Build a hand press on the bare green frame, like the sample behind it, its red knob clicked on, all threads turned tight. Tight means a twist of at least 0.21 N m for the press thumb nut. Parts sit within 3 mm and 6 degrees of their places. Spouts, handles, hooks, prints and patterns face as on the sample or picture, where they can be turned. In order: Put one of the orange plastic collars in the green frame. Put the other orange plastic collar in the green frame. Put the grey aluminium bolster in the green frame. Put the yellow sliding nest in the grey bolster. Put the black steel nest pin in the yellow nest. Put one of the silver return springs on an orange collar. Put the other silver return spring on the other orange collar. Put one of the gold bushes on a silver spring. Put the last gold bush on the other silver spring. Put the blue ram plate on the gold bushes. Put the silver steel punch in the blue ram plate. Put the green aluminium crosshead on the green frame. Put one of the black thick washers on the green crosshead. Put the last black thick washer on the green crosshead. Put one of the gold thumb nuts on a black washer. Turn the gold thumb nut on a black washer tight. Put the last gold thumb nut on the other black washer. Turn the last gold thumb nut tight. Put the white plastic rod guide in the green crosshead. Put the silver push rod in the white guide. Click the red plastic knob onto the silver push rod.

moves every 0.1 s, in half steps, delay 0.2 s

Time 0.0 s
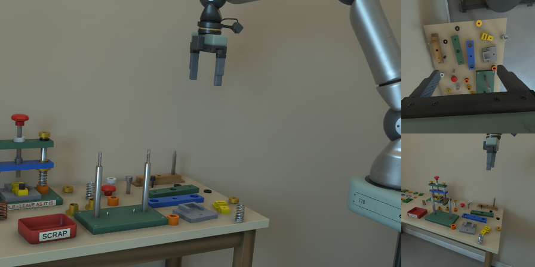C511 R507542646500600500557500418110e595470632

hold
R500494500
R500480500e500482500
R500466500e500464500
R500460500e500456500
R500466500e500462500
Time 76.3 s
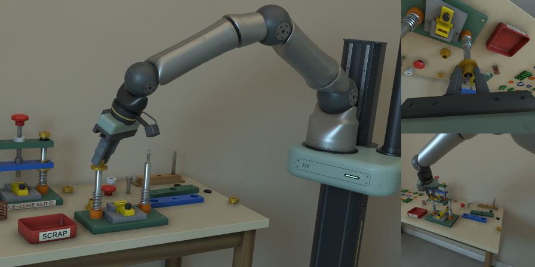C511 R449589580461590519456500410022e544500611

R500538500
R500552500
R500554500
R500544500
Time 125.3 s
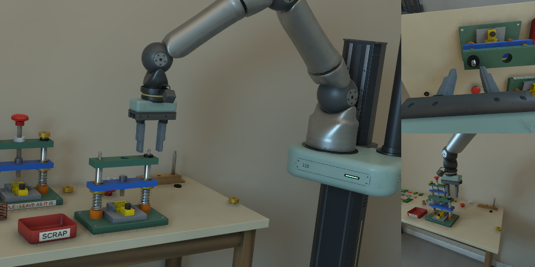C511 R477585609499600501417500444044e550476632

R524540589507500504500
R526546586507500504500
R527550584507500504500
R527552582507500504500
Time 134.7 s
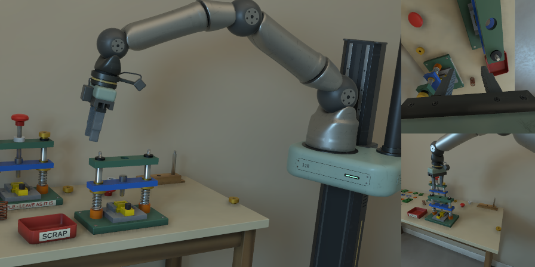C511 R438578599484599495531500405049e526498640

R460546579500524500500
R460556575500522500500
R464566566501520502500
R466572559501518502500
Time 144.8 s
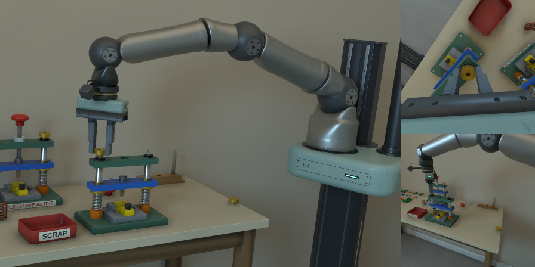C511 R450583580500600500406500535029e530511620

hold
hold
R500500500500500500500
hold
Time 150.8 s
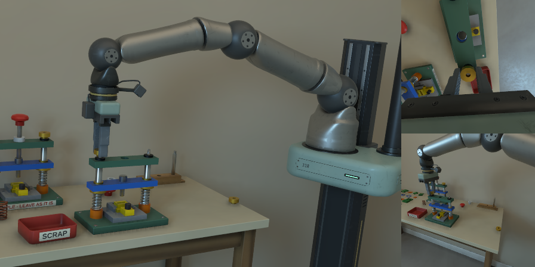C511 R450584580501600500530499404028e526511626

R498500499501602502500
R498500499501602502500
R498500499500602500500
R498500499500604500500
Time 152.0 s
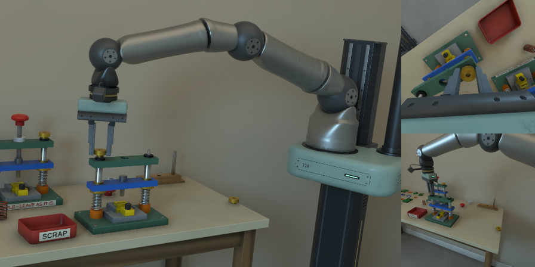C511 R450584580500600500401500486028e529511621

R498498501500432500500
R498500501500412500500
R500502500500402500500
R500500500500398500500
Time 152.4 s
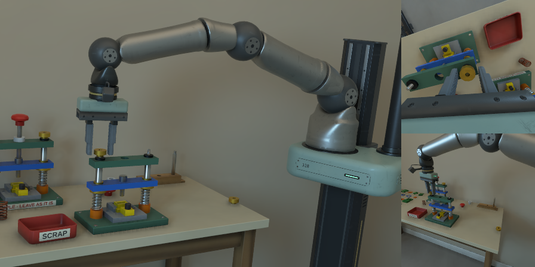C511 R449583580500600500411500455039e529511621

R500500500500398500500
R502500499500396500500
R501500502500396500500
R501500502500398500500
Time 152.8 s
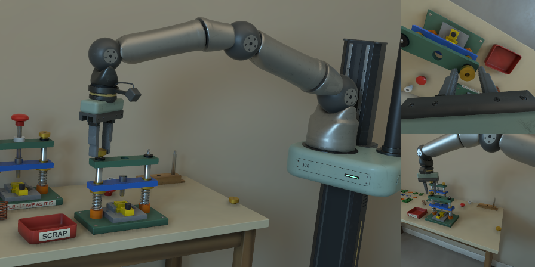C511 R449584580500600500477500403039e527511624

R500500500500398500500
R500500500500398500500
R500500500500398500500
R500500500500398500500e490504515
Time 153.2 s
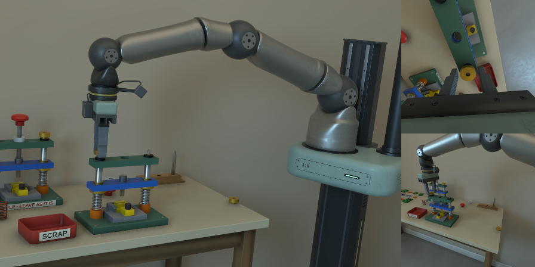C511 R449583580500600500552500415039e526511626

R500500500500398500500
R500500500500398500500
R500500500500398500500
R500500500500396500500
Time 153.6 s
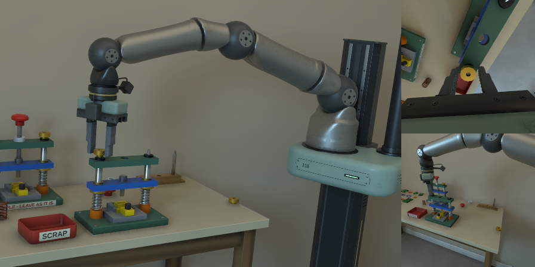C511 R449583580500600500597500476039e524512629

R500500500500396500500
R500500500500398500500
R500500500500398500500
R500500500500398500500
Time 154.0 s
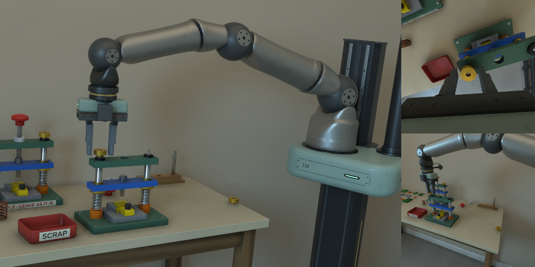C511 R449583580500600500586500551039e523513631

R500500500500398500500
R500502500500398500500
R500502500500400500500
R500500500500408500500
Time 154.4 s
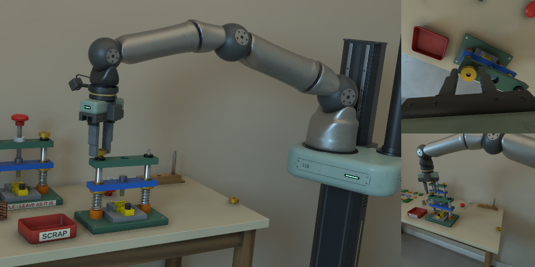C511 R449583580500600501526499597039e522513633

R500500500500422500500
R500500500500454500500
hold
hold
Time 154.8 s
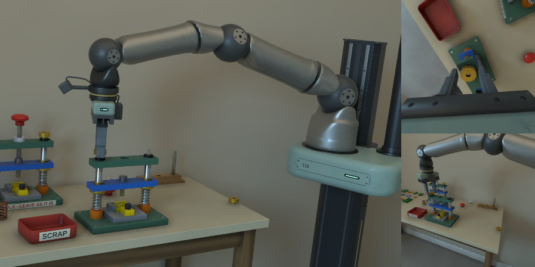C511 R449584580500600501471499596039e521514634

R500500500500534500461
R500500500500566500500
R500498500500586500500
R500498500500598500500
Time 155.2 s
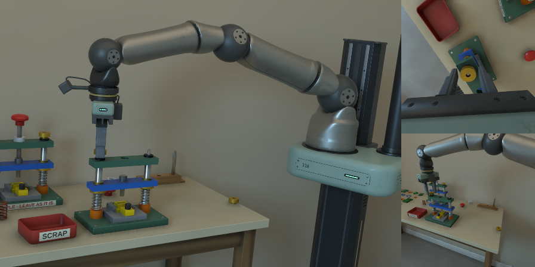C511 R449584580500600501494499600028e521514633

R500498500500602500500
R499498498500602500500
R499498498500604500500
R499498498501602502500
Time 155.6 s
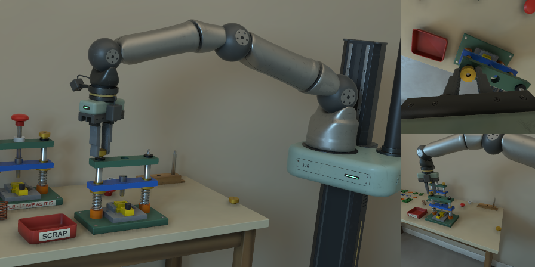C511 R449584580501600500564499577028e523513631

R499498498501602502500
R499498498500602500500
R499498498500602500500
R499498498500604500500e503498497
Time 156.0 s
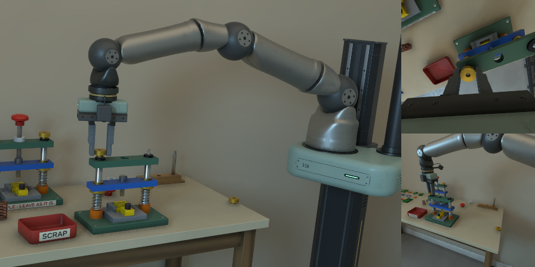C511 R450584580501600500600499510028e524512629

R499498498500604500500
R499498498500602500500
R499498498500602500500
R499498498501602502500
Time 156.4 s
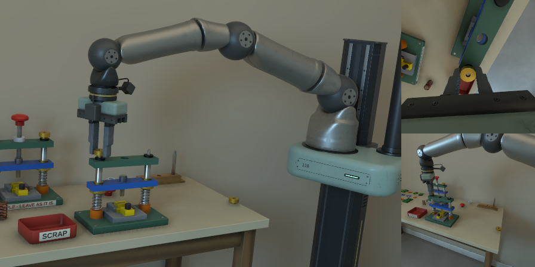C511 R450584580501600500577499437028e525512628

R499498498501602502500
R498498499500602500500
R498498499500602500500
R498498499500604500500
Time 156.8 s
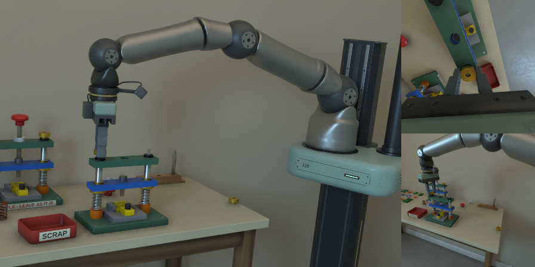C511 R450584580500600500511500401028e526511626

R498498499501604502500
R498498499501602502500
R498498499500602500500
R498498499500602500500
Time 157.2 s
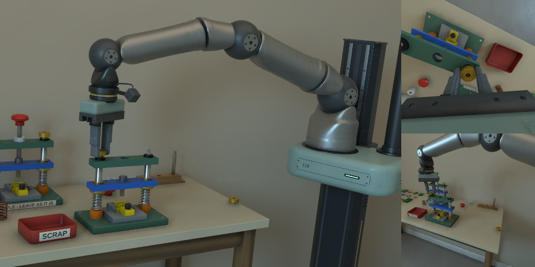C511 R450584580500600500438500422028e528511623

R498498501500592500500
R498498501500576500500
R498498501500546500500
hold
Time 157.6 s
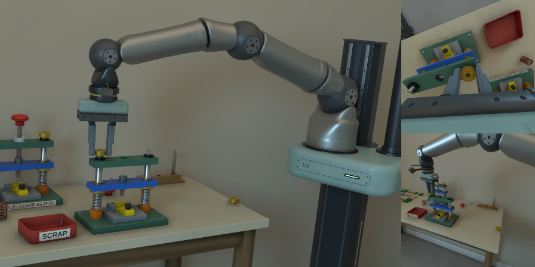C511 R450584580500600500402500478028e529511621

hold
hold
R500500500500500500500
hold
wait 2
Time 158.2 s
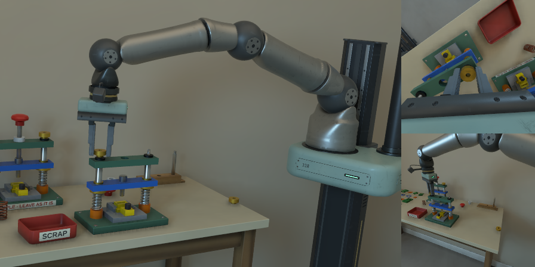C511 R450584580500600500401500486028e529511621

R500500500500466500511
R498498501500432500500
R498498501500412500500
R500502500500402500500
R500502500500398500500
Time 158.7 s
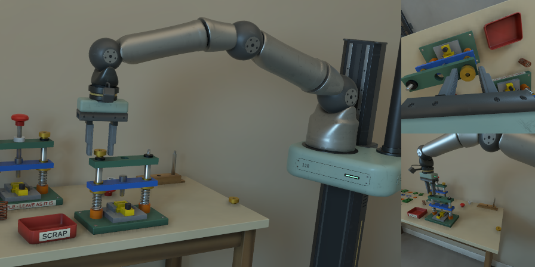C511 R449584580500600500416500446039e528511622

R502500499500398500500
R500500500500398500500
R500500500500398500500
R500500500500398500500
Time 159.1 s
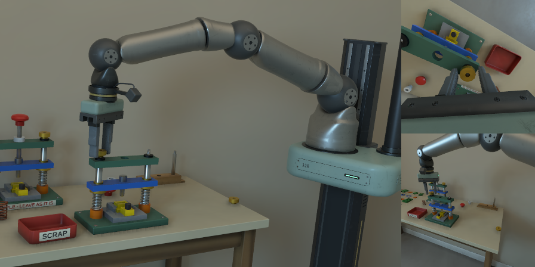C511 R449584580500600499477499403039e527511624

R500500500500398500500
R500500500500398500500
R502500499500398500500
R500500500500398500500
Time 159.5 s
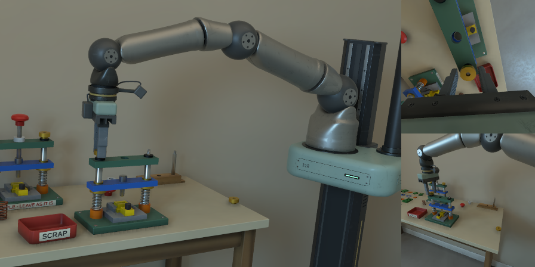C511 R449584580500600500552500415039e526511627

R500500500500398500500
R500500500500396500500
R500498500500396500500
R499500502500398500500
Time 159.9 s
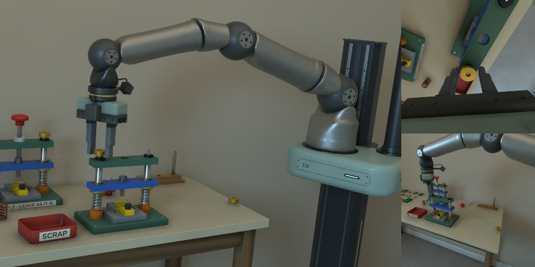C511 R450584580501600500597499476039e524512629

R500502500500398500500
R502500499500398500500
R500500500500398500500
R498500501500398500500
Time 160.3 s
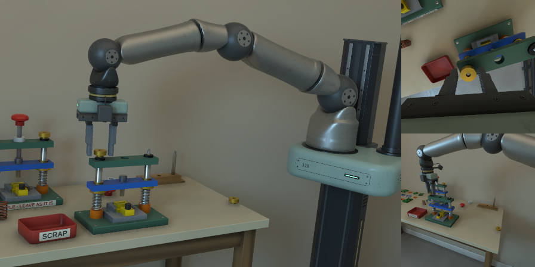C511 R450584580500600500586499551039e523512630

R500500500500398500500
R502500499500398500500
R500500500500400500500
R500500500500408500500
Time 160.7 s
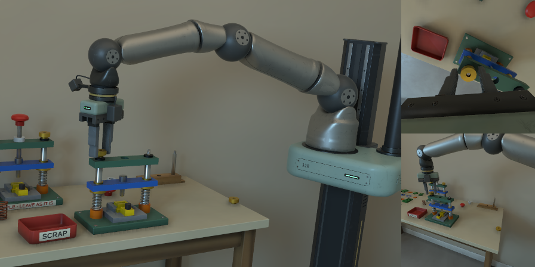C511 R450584580500600501526499597039e522513632

R500500500500422500500
R500500500498454501500
hold
hold
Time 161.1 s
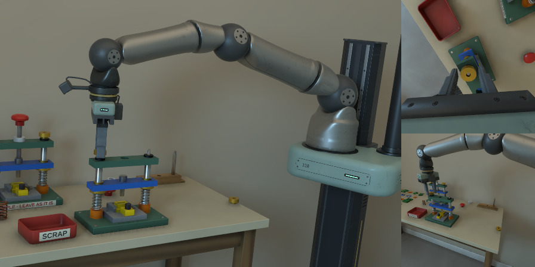C511 R450584580500600500471500596039e521513634

hold
R500500500502532499461
R500500500502566499500
R500500500500588500500
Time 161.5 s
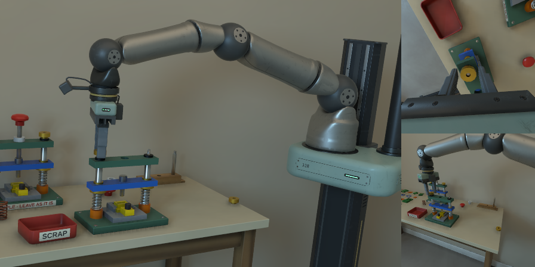C511 R449584580500600500480499598028e521513634

R500500500500598500500
R500500500500602500500
R499500498500602500500
R499500498500602500500
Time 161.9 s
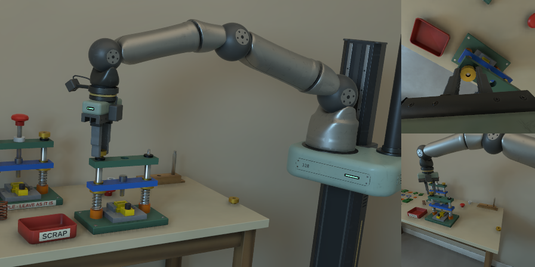C511 R449584580500600500548500587028e523512632

R499500498500602500500e502500499
R499500498500602500500
R499500498500602500500
R499500498500604500500
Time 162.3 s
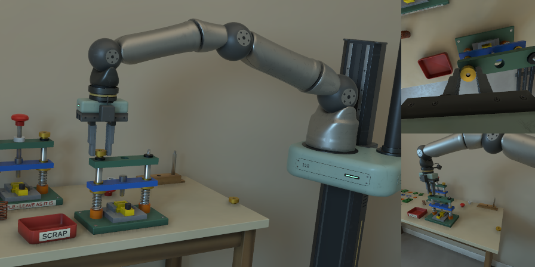C511 R450584580500600500596499529028e523512630

R499500498500604500500
R499500498500602500500
R499500498500602500500
R499500498500602500500
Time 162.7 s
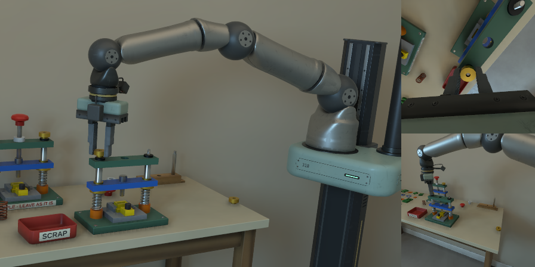C511 R450584580501600500588499453028e525512628

R499500498500602500500
R499500498500602500500
R498500499500602500500
R498500499500602500500
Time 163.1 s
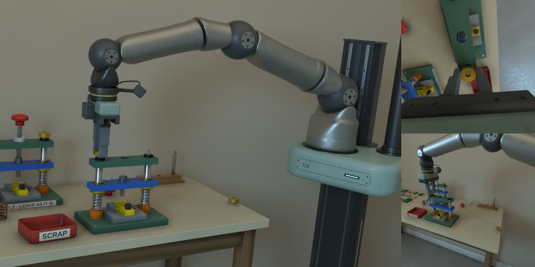C511 R450584580500600500530499405028e526511626

R498500499500604500500
R498500499501604502500
R498500499501602502500
R498500499500602500500
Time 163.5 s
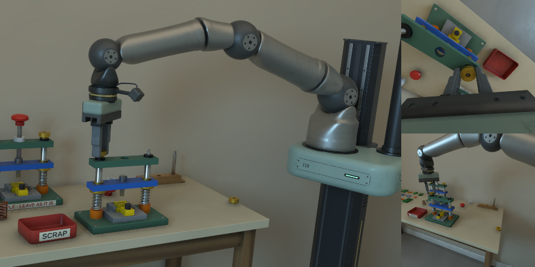C511 R450584580500600499454499411028e528511624

R498500501500600500500
R498500501500592500500
R498500501500578500500
R498500501500546500500
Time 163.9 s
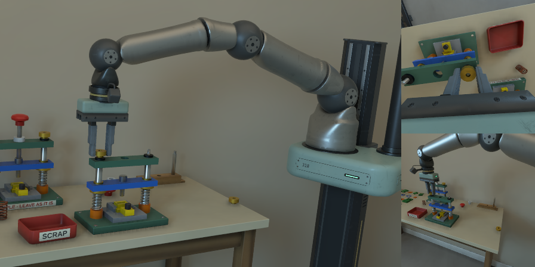C511 R450584580500600499406500466028e529511621

hold
hold
hold
R498500501500468500511
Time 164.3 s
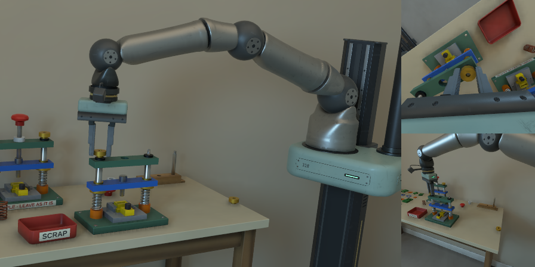C511 R450584580500600499401500486028e529511621

R498500501500432500500
R500500500500412500500
R502502499500402500500
R500500500500398500500
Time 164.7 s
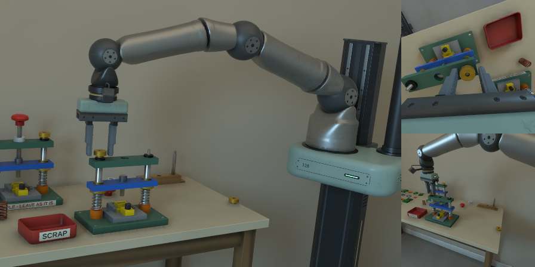C511 R449584580500600499415499447039e529511622

R500500500500396500500
R500500500500398500500
R500500500500398500500
R500502500500398500500
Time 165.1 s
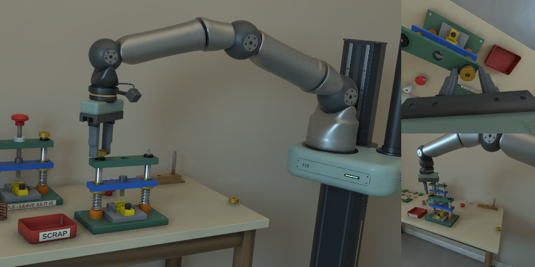C511 R449584580500600499477499403039e527511624

R500500500500398500500
R501500502500398500500
R500500500500398500500
R500500500500398500500
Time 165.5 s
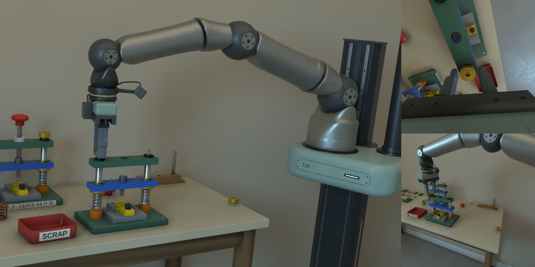C511 R449584580500600499552499415039e526511627

R500500500500398500500
R500500500500396500500
R500500500500396500500
R500500500500398500500
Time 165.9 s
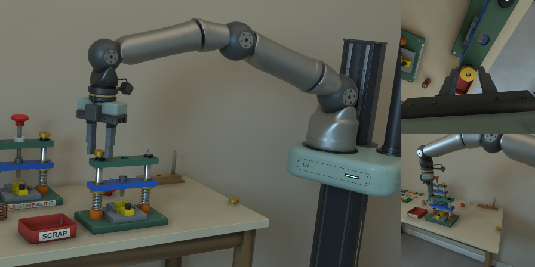C511 R450584580501600500597499476039e524512628

R500500500500398500500
R500500500500398500500
R500500500498398501500
R500500500498398501500
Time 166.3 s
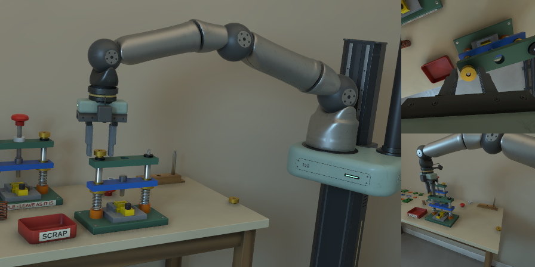C511 R449584580501600501591499542039e523513630

R500500500500396500500
R500500500500396500500
R500500500500400500500
R500500500500410500500
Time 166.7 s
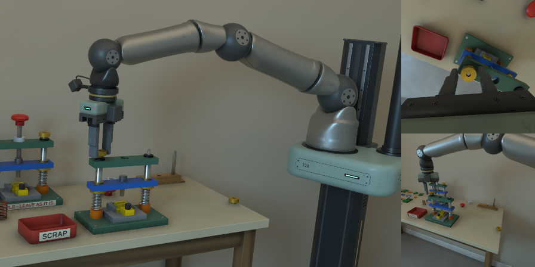C511 R449584580500600500525500597039e522513632

R500500500500424500500
R500500500500454500500
hold
hold
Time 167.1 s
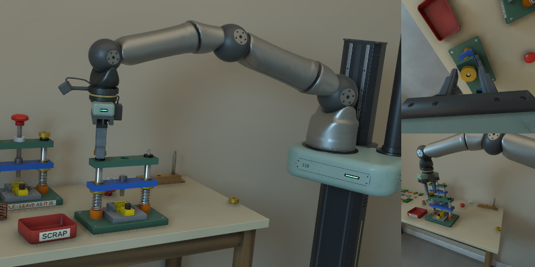C511 R449584580500600501471499596039e521514633

hold
R500500500500532500461
R500500500500566500500
R500500500500588500500e502498499
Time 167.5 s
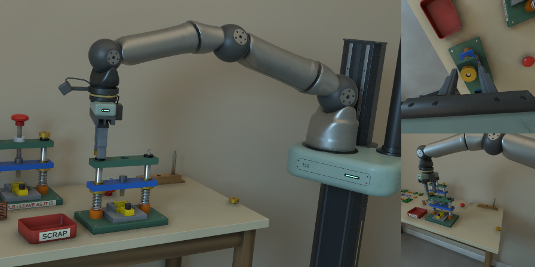C511 R449584580500600501480499598034e521514633

R500500500500598500500
R500500500500602500500
R500500500501602502500
R499500498500602500500
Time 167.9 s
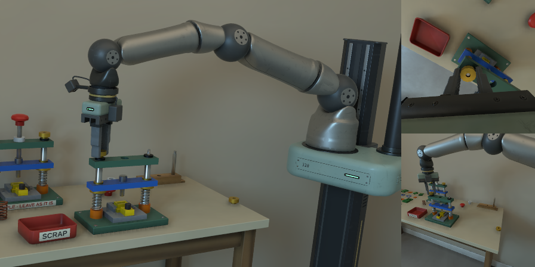C511 R449584580501600500549500587028e522513632

R499500498500602500500
R499500498500602500500
R499500498500604500500
R499500498500604500500
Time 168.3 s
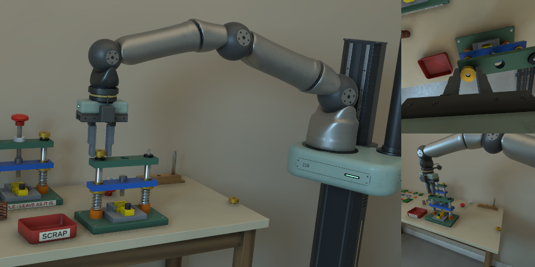C511 R450584580500600500593500538028e523512631

R499500498500602500500
R499500498500602500500
R499500498500602500500
R499500498500602500500
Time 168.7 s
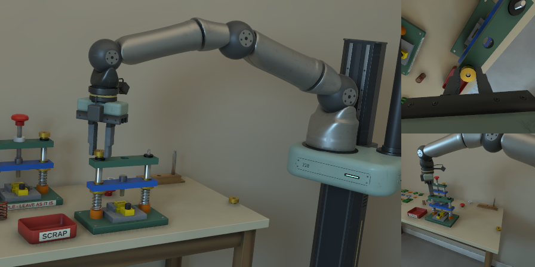C511 R450584580500600500588500453028e525511628

R499500498500602500500
R498500499500602500500
R498500499500602500500
R498500499500602500500
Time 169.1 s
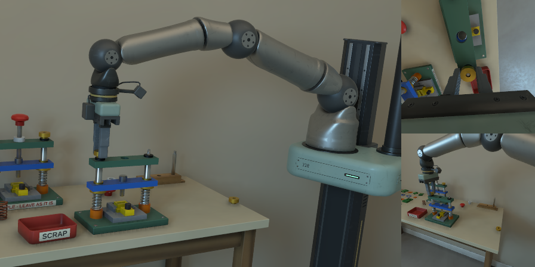C511 R450584580500600499530499405028e526511626

R498500499500604500500
R498500499500604500500
R498500499500602500500
R498500499500602500500
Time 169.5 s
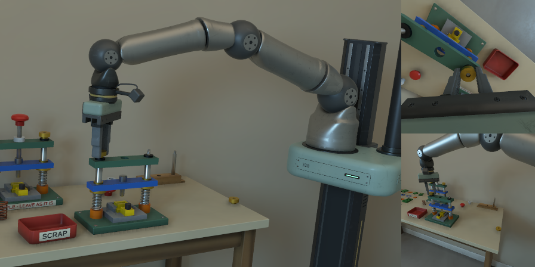C511 R450584580500600499454499411028e528511623

R498500501500602500500
R498500501502592499500
R498500501502576499500
R498500501500546500500
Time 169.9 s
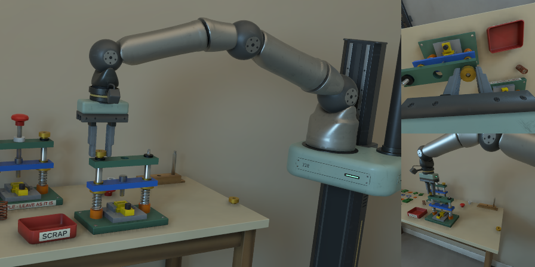C511 R450584580500600500406500466028e529511621

hold
hold
hold
R498500501500466500511
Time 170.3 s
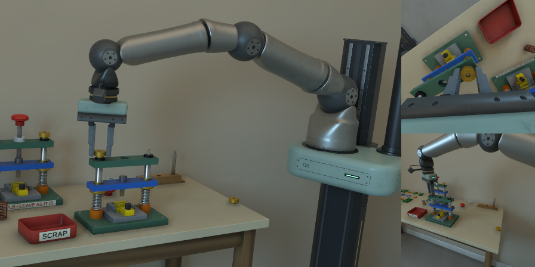C511 R450584580500600500401500486028e529511620

R498500501500430500500
R500500500500408500500
R502500499500396500500
R500500500500392500500
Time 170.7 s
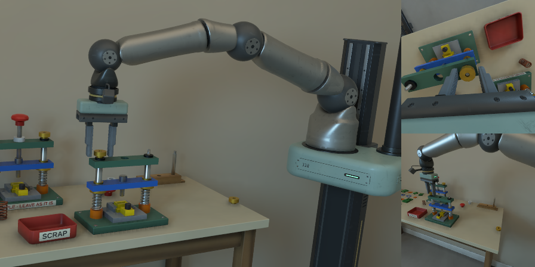C511 R449584580500600500417500445039e529511622

R500500500500392500500
R500500500500392500500
R500500500500392500500
R501500502500392500500
